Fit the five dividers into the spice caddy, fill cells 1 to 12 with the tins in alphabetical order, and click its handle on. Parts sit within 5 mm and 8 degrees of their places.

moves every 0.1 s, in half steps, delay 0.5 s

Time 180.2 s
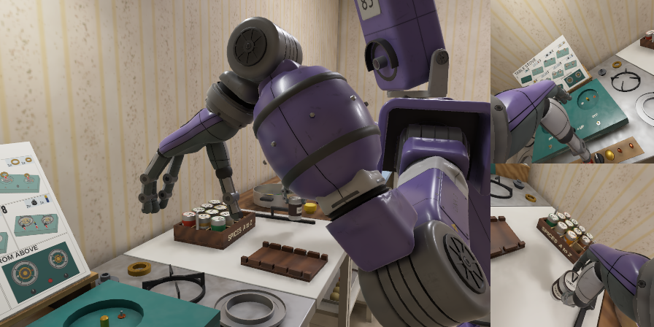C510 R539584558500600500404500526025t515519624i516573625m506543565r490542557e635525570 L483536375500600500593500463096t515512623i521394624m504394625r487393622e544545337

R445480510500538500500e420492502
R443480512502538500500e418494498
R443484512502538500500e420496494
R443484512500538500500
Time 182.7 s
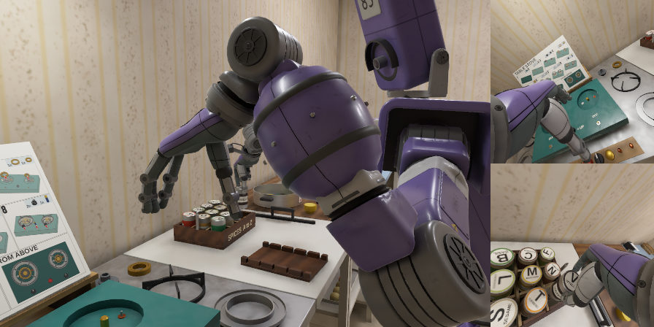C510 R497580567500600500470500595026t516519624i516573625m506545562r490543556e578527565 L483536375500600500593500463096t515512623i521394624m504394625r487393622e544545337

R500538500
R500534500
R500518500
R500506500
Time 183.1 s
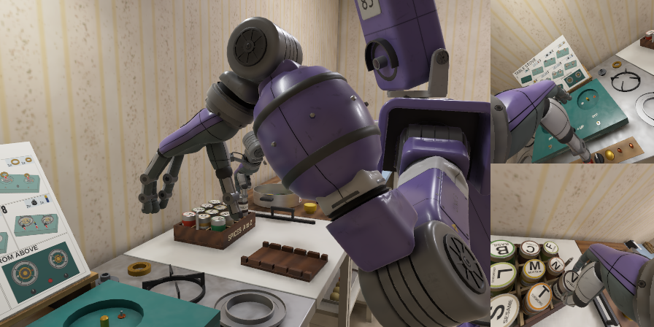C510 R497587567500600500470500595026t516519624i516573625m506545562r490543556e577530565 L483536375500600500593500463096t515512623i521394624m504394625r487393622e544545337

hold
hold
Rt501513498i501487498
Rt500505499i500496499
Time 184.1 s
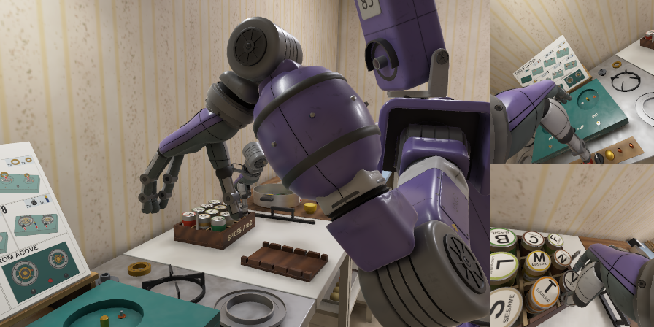C510 R497594567500600500470500595028t516517624i515575625m506545562r490543556e577534564 L483536375500600500593500463096t515512623i521394624m504394625r487393622e544545337

Ri500505500m500498507r500497507
Rm500499507r500498507
Rm500500506
R500498500r500500503
R500492500
R504472502500504500500t499500500m500500501e502482504
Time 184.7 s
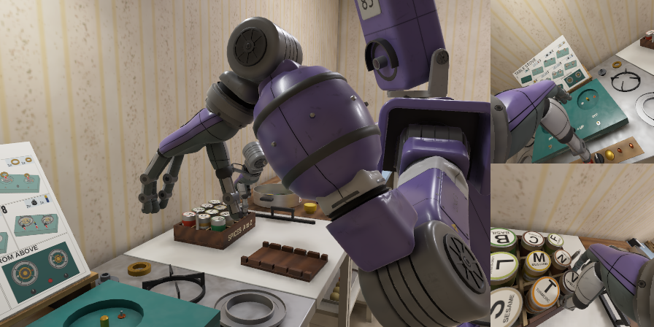C510 R497594567500600500470500595036t515511624i515582625m506543568r490542560e577534564 L483536375500600500593500463096t515512623i521394624m504394625r487393622e544545337

R514458507500510500500e508476507
R535466521500520500500e521484512
R554482532500530500500e531492514
R563496539500534500500e539496517
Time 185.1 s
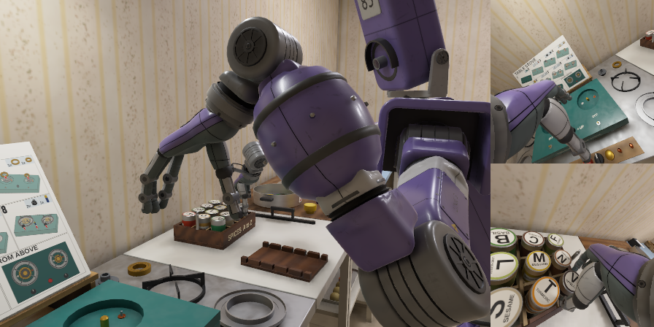C510 R497593567500600500470500595037t516511624i515582625m506543573r490540565e577533564 L483536375500600500593500463096t515512623i521394624m504394625r487393622e544545337

R565500539500536500500
R565506539500536498500
R565508539500536500500
R565514539500534500500
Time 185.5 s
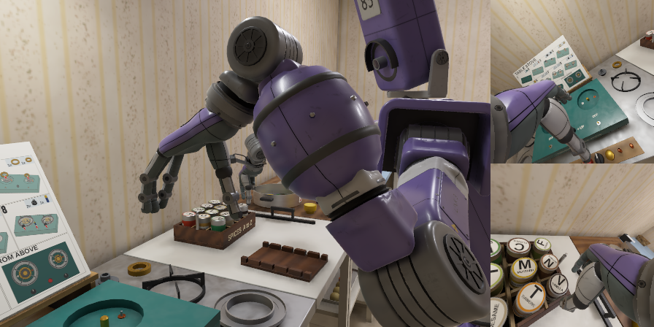C510 R504586571500600500484500599037t515510624i515582625m506543574r490540566e581530566 L483536375500600500593500463096t515512623i521394624m504394625r487393622e544545337

R563516537500534498500
R558518534500532498500
R552522530500528500500
R538528523500524500500
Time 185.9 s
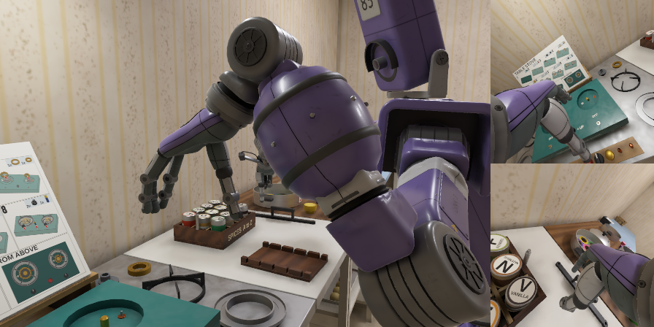C510 R519587579499600500511500599037t515510624i515582625m506543574r490540566e590530570 L483536375500600500593500463096t515512623i521394624m504394625r487393622e544545337

R523532514500518498500
R510522505
hold
R500500500
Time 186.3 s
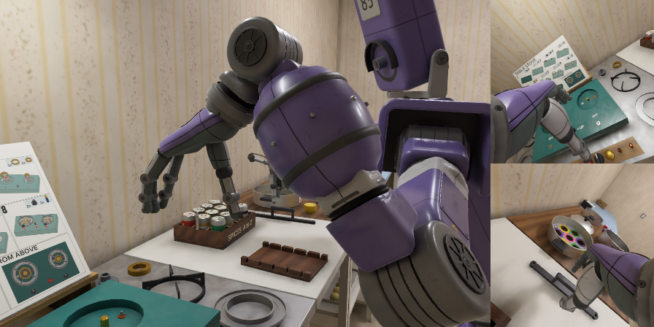C510 R532591587499600500534500594037t515510624i515582625m506543574r490540566e597532571 L483536375500600500593500463096t515512623i521394624m504394625r487393622e544545337

hold
hold
hold
hold
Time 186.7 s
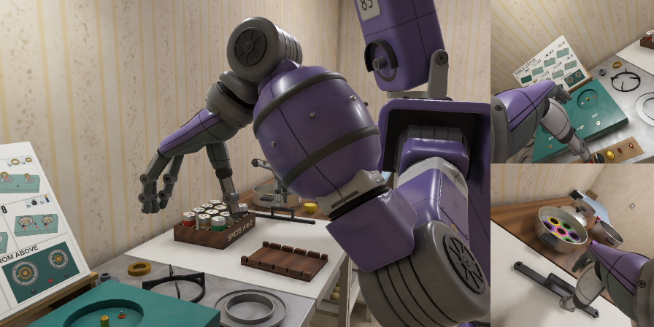C510 R535596589500600500542500591037t515510624i515582625m506543574r490540566e598533571 L483536375500600500593500463096t515512623i521394624m504394625r487393622e544545337

R500506500t500506500i500494500
R500512500t500511500i500489500
R500518498t500512500i500488500e496498500
R500522500t500510500i500495500
R500520500t500502500i500495500
R500520500t500502500i500497500
Rt500504499i500494499
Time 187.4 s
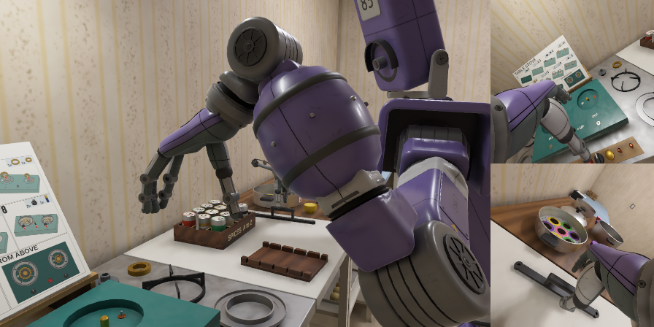C510 R535597589500600500542500591033t515513624i515579625m506543574r490540566e598534571 L483536375500600500593500463096t515512623i521394624m504394625r487393622e544545337

Rt502522494i503479494m500500498r500500498
Rt500504499i500496499m500501500r500500501
Rt500496501i499506501r500500501
Rt499491502i498510502m500500502
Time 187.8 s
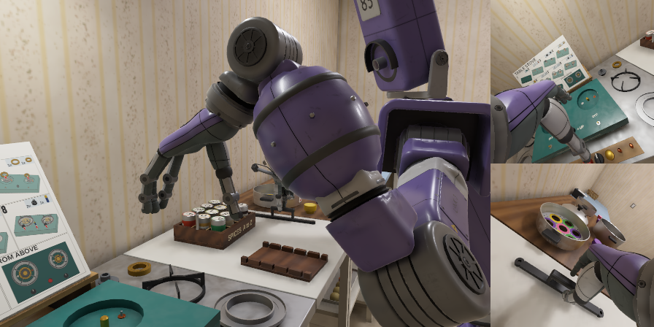C510 R535601589500600500542500591019t515523624i515570625m506543574r490540566e597534571 L483536375500600500593500463096t515512623i521394624m504394625r487393622e544545337

Rt500494502
Rt500501501i500499501
Rt500507500i500492500
Rt500508500i501489500
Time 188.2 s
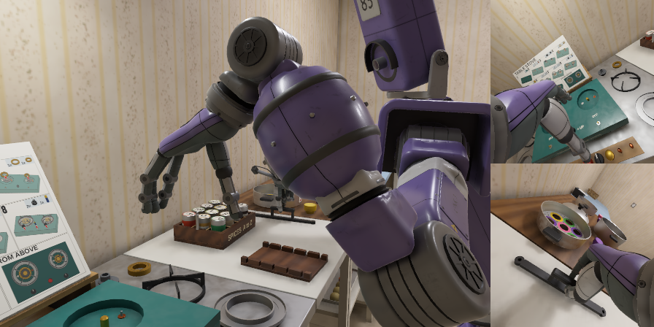C510 R535602589500600500542500591006t515531623i516561624m506544573r490540565e597535571 L483536375500600500593500463096t515512623i521394624m504394625r487393622e544545337

Rt500506500i500494500
Rt500505500i500496500
Rt501504498i501496498m500500499r500500499
Rt501508497i502491497m500500497r500500497
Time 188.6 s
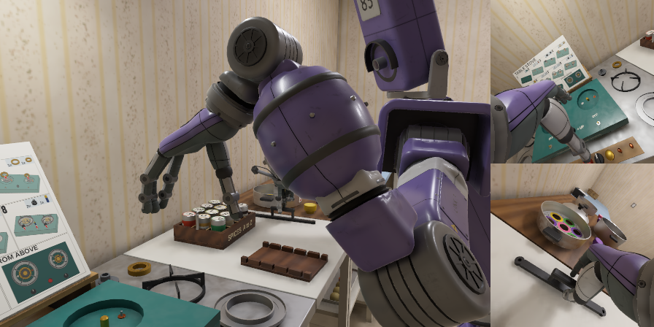C510 R535602589500600500542500591015t515526625i515568626m506543575r490540566e597535571 L483536375500600500593500463096t515512623i521394624m504394625r487393622e544545337

Rt501511496i502488496
R500496500m500500497r500500497
R500472498500490500500m500500497r500500497
R498446496500480500500m500500497
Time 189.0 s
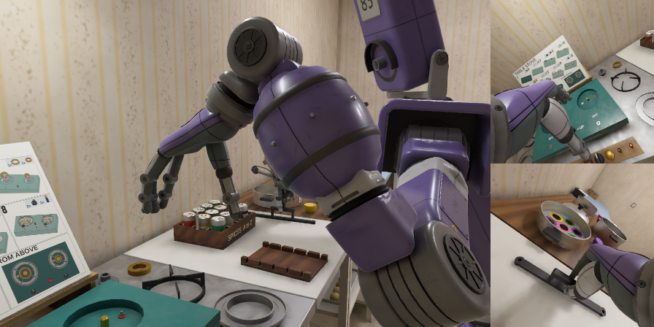C510 R535602589500600500542500591005t515532625i515560626m506543574r490540566e597535571 L483536375500600500593500463096t515512623i521394624m504394625r487393622e544545337

R493432491500472502500m500500497r500500497
R487432483500466500500
R482438475500464500500m500500497r500501497
R474442468498464500500
